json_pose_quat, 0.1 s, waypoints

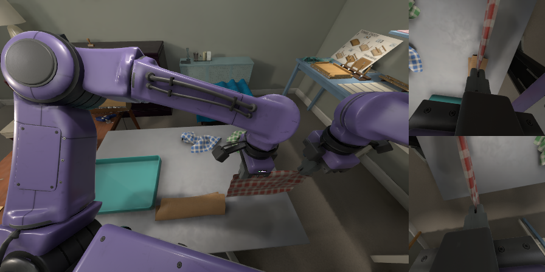R 381 -226 225, 1 0 -100, 95 30 1, 3. L 328 -53 225, 0 0 -100, -95 -30 0, 3. Base. Camera 126 18 591, 64 15 -75, 23 -97 0
{"right": {"position": [0.381, -0.226, 0.225], "rotation": [0.003, 0.591, 0.806, 0.001], "gripper": 0.003}, "left": {"position": [0.328, -0.053, 0.225], "rotation": [0.001, -0.807, 0.591, 0.001], "gripper": 0.003}, "base": [0.000, 0.000, 0.000]}

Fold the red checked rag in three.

{"right": {"position": [0.359, -0.232, 0.228], "rotation": [0.003, 0.595, 0.804, 0.001], "gripper": 0.006}, "left": {"position": [0.306, -0.059, 0.228], "rotation": [0.001, -0.804, 0.594, 0.002], "gripper": 0.005}}
